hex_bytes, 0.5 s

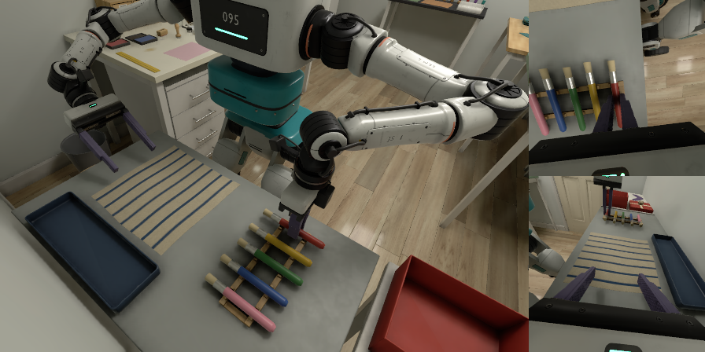R -314 473 520, 68 55 -49, -59 0 -81, 100. L 104 497 329, -1 100 0, 57 1 82, 15. Base. Camera 523, 5 71 70, 100 -6 0

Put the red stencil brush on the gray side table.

800800800800800800380B9C70D6307EE801819FFF800800800
